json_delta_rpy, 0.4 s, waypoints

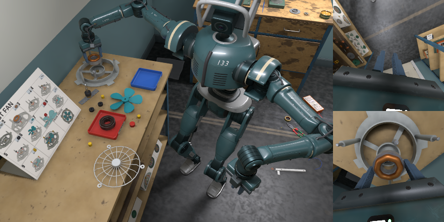R 261 -692 111, 0 -1 -100, 98 -20 0, 79. L 429 365 149, 0 0 -100, 20 98 0, 20. Base. Camera 911 471 1065, -49 -45 -75, -66 75 -2

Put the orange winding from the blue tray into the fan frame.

{"right": {"position": {"x": 0.8, "y": 1.8, "z": -16.0}, "rotation": {"roll": 0.1, "pitch": 0.0, "yaw": -0.1}, "grip": 0.63}, "left": {"position": {"x": -0.2, "y": 0.4, "z": -0.1}}, "base": {"forward": -0.2, "left": -0.2, "turn_left": 0.0}}
